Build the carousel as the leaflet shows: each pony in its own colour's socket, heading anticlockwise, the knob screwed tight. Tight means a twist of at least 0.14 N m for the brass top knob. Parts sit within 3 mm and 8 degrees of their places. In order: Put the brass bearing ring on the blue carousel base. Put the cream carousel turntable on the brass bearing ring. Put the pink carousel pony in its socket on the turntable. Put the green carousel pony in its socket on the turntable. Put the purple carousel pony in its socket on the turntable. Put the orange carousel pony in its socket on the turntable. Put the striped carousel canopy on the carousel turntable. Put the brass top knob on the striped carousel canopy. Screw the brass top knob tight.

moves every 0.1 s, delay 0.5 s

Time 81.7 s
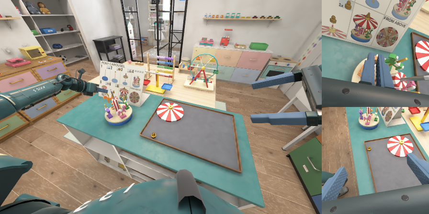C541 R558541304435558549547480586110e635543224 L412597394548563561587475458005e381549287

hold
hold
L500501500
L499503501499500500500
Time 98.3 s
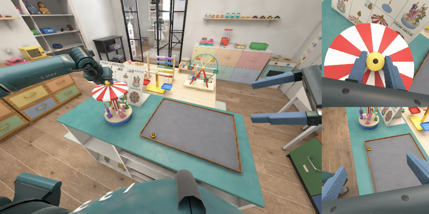C541 R558541304435558548547480586110e635543224 L427575383495578562600500508031e383535290

L503500499
L503500500
L503500500
L502499500
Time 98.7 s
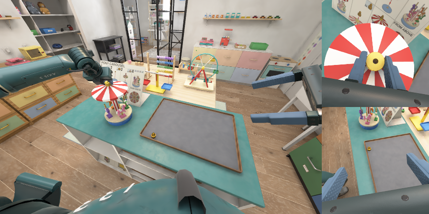C541 R558541304435558548547480586110e635543224 L427575382495577563600500508031e383535289

L501499501
hold
L499499501
L499500500
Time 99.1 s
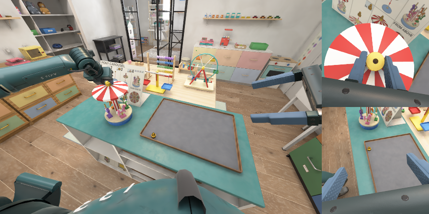C541 R558541304435558548547480586110e635543224 L427575383494577563600501509031e383535290

L500502499
L500503498
hold
hold
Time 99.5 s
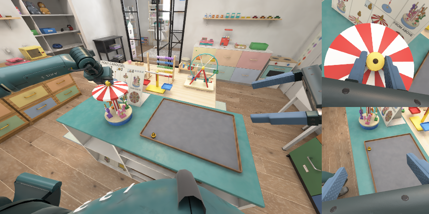C541 R558541304435558548547480586110e635543224 L427575383494578562600500508031e383535290

hold
hold
L501505499
L501512500
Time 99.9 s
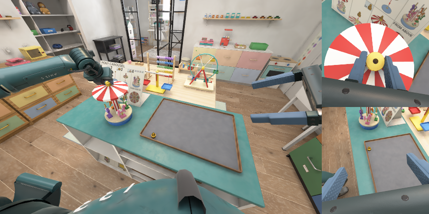C541 R558541304435558549547480586110e635543224 L427575383494577563600500508031e383535290

L500521500
L500525500500500500500
L500522499
L500515499
L500509499
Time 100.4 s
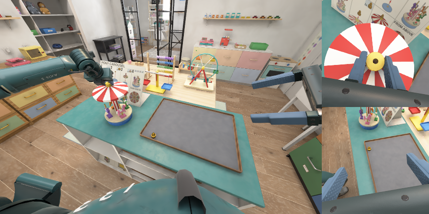C541 R558541304435558549547480586110e635543224 L427576383495578563600500508031e383536290

L500505500
hold
hold
hold
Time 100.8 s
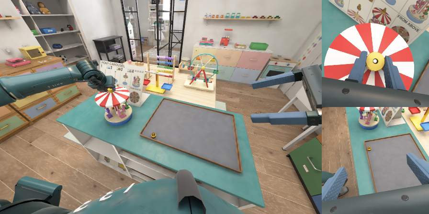C541 R558541304435558549547480586110e635543224 L427585383494578563600500508031e383539290

L500500500500500500514
hold
hold
hold
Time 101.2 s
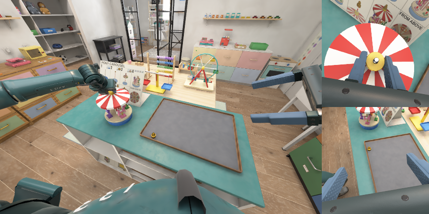C541 R558541304435558549547480586110e635543224 L427589383495578563600500508031e383540290

hold
hold
L501494494
L502487488
L504481482e493493490
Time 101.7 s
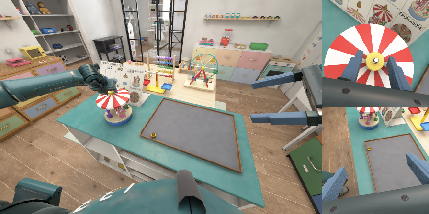C541 R558541304435558549547480586110e635543224 L427589383495578563600500508045e383540290

L507481477499500500500e494493491
L518492474496501500500e498496497
L530506473493503500500e504498506
L540518473489505500500e511498515
L544524473486506499507e515499520
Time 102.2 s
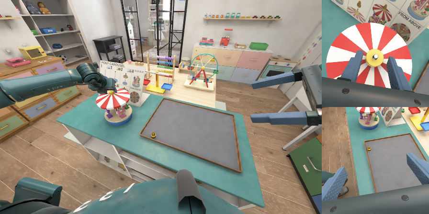C541 R558541304435558548547480586110e635543224 L428586380495578563600500508045e382539289

L545528474485506499500e520501524
L544530475485506500500
L544532475484506501500
L544531476484506501500
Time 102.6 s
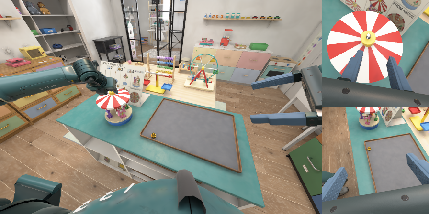C541 R558541304435558549547480586110e635543224 L435583369496581559600500506045e381537288

L543531476484506501500
L542532477485506501500
L541534477485506501500e536511522
L539535478486506501500
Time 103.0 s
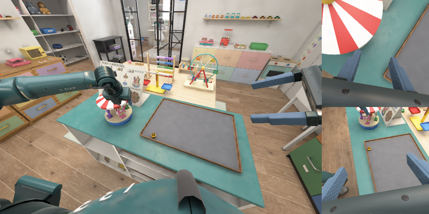C541 R558541304435558549547480586110e635543224 L452593359500590543600500499052e389538298

L533533482489505501500
L525531486492503501500
L515525491495502501500
L508518496
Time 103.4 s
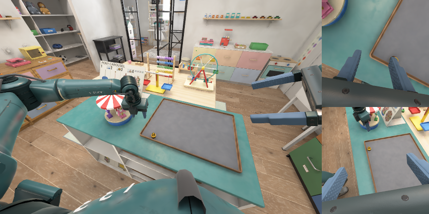C541 R558541304435558549547480586110e635543224 L473608348502598518599501489052e404542309

L503510499
hold
L500500500
L500500500
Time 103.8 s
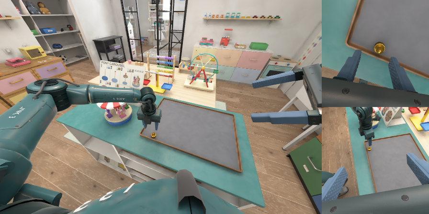C541 R558541304435558549547480586110e635543225 L487622340500600501598500482052e418548316

hold
hold
L500505500
L499511501500500500484
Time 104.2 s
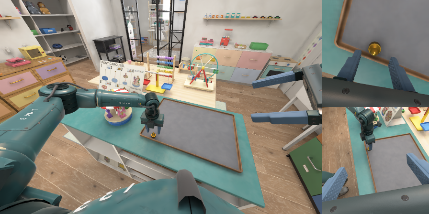C541 R558541304435558549547480586110e635543225 L489627338500600499598500481052e421551317

L499517501
L499520501
L499518501501500500500
L500513500
L500507500
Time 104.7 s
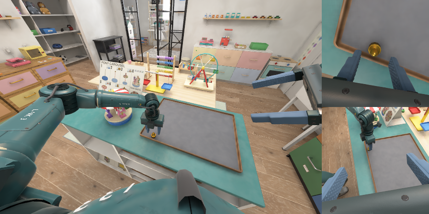C541 R558541304435558549547480586110e635543225 L489629338500600499598500481052e421551317

L500504500
hold
hold
L500500500500500500479
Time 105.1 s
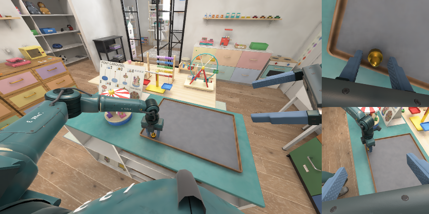C541 R558541304435558549547480586110e635543225 L489636339500600499598500481043e422555316

hold
hold
hold
hold
hold
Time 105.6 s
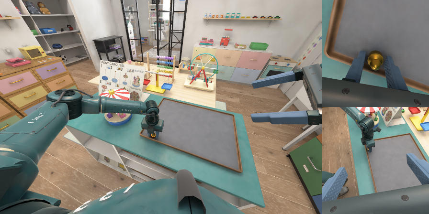C541 R558541304435558549547480586110e635543225 L489638339500600499598500481036e422556316

L500491500
L499482500
L494471505500497500500
L486464509500493500500
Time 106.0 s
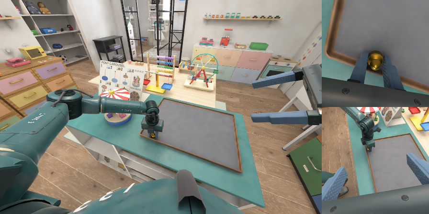C541 R558541304435558549547480586110e635543225 L489638339500600499598500481027e422556316

L481464512499487499500
L479470513499483500500
L479474515500482500500
L479477515500481500500e487487495
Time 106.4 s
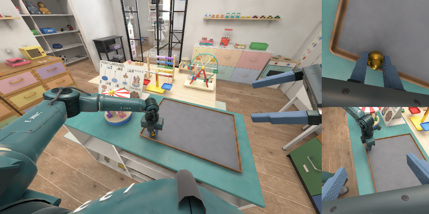C541 R558541304435558549547480586110e635543225 L488633339500600499598500481026e421555316

L479478515500481500500e488488495
L478478515500481500500e487488494
L478479514500482500500
L478479515500482500500
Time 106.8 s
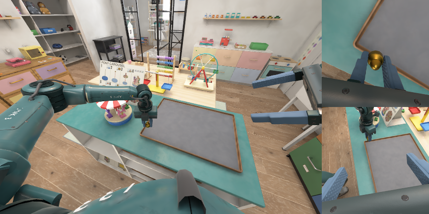C541 R558541304435558548547480586110e635543225 L480619344500600499600500502026e414548314

L478480515500481500500
L478479515500481500500
L478479515500482500500
L478480515499482500500
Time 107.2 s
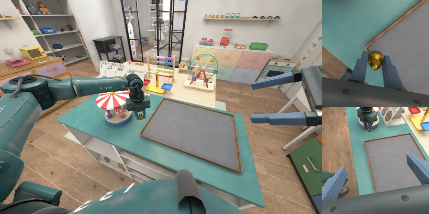C541 R558541304435558549547480586110e635543224 L471610351501600500595499530026e408544312

L478481515500481500500
L477481515500481500500
L477481516500482500500
L477480516500482500500
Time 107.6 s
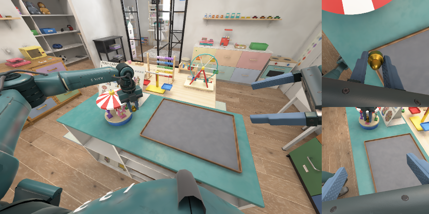C541 R558542304435558549547480586110e635543224 L461601357501600500583499555026e404540310

L477481516500481500500
L477482516500481500500
L476483516500482500500
L476483517500482500500
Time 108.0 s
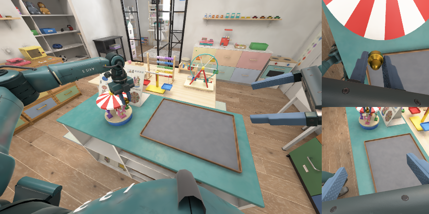C541 R558541304435558549547480586110e635543224 L451593364501600500565500576026e402537308

L474484518500484500500
L473488518500488500500
L479496514500493501500
L487504509
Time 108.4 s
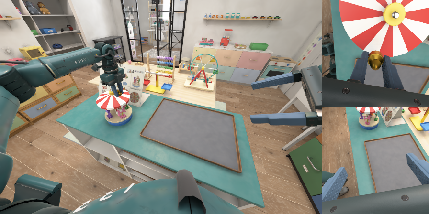C541 R558541304435558549547480586110e635543224 L441585371501600500541500591026e401534307

L494506504
hold
L500501500
hold
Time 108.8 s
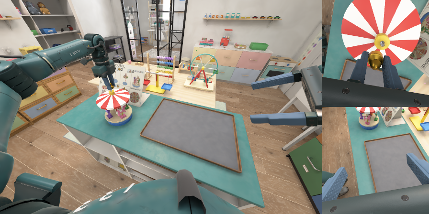C541 R558541304435558549547480586110e635543224 L430579379501600500520500598026e403532309

L500500500
hold
L500500500
L500502501
L499504502
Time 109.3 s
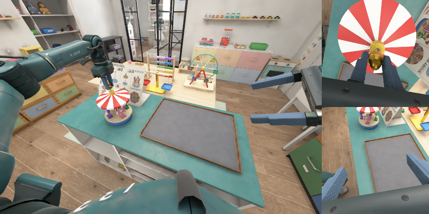C541 R558541304435558549547480586110e635543224 L428581381500600500520500598026e404532309

L498505502
L498505502
L499505501
L500505501
L500505500
L500505500
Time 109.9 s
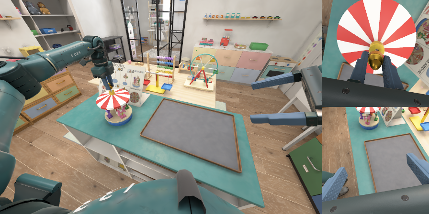C541 R558541304435558549547480586110e635543224 L427582381500600500520500598026e405533310

L500503500
L500501500
hold
hold
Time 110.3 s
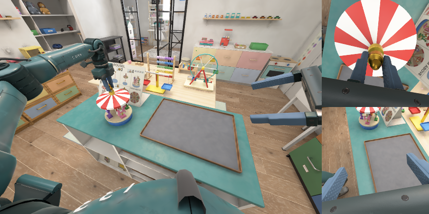C541 R558541304435558549547480586110e635543224 L427584381500600500520500598026e405534310

L500500500501521500500
L500500500501543500500
L500500500501551500500
L500500500501551500500
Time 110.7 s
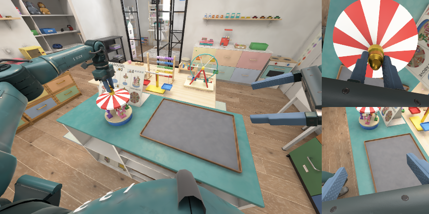C541 R558541304435558549547480586110e635543224 L427585381500600500520500598026e405534310

L500501500501552500500
L500501500501552500500
L500501500501552500500e499498499
L500501500501552500500
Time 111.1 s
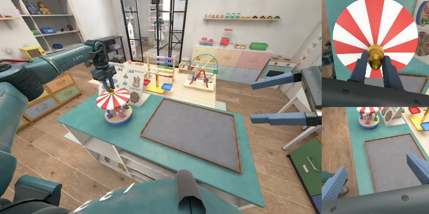C541 R558541304435558549547480586110e635543224 L427585381500600499549500587026e405535310

L500501500501552500500
L500501500501552500500
L500501500501552500500
L500501500501552500500
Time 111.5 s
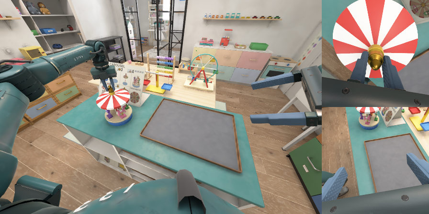C541 R558541304435558549547480586110e635543224 L427585381500600499598500519026e405535310

L500501501500553500500
L500501500500552500500
L500501500501552500500
L501501500501552500500
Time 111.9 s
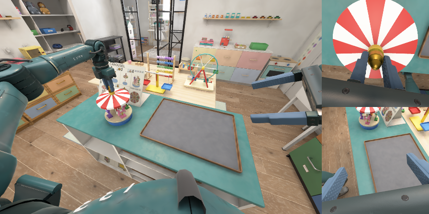C541 R558541304435558549547480586110e635543224 L427585381499600499584500445026e405534310

L501501500501552501500
L501501500501552501500
L501501500501552500500
L500501500501552500500e498498499
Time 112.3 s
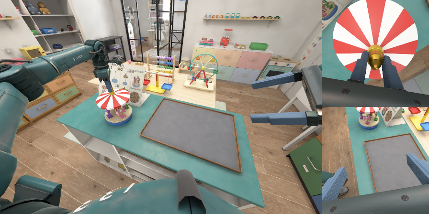C541 R558541304435558549547480586110e635543224 L426585381500600500521500402026e405535310

L501501500501552500500
L501501500501552500500
L500501500501552500500
L500501499500549500510
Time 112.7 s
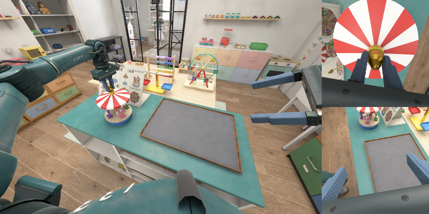C541 R558541304435558548547480586110e635543224 L427585382499600500446500416026e405535310

L500501499500531500509
hold
L500500501
L500500501500496500500
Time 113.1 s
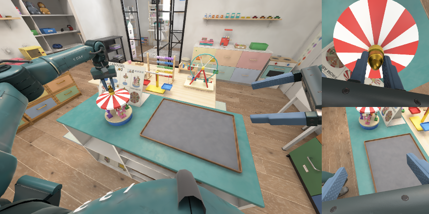C541 R558541304435558549547480586110e635543224 L427585382500600501403500478026e405535310

L500500500500477500500
L500500500500457500500
L499500500500447500500
L500500500499445500500
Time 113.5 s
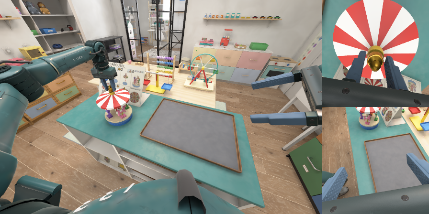C541 R558541304435558549547480586110e635543224 L427586382500600500401500515035e405535310

L500500500499445499500
L500500500500445499500e500495500
L500500499500445500500
L500499499500445500500
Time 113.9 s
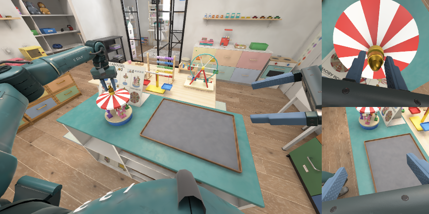C541 R558541304435558549547480586110e635543224 L427586382500600501404500472035e405535310

L500500500500445499500
L500500500499445499500
L500500500499444499500
L501500500499445500500
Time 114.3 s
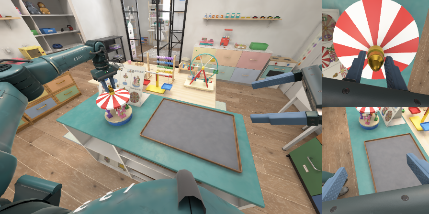C541 R558541304435558548546480586110e635542224 L427585382499600500455500411035e405534310

L500500500500445500500
L500500500500445500500
L499500500499445500500
L500500500499445499500
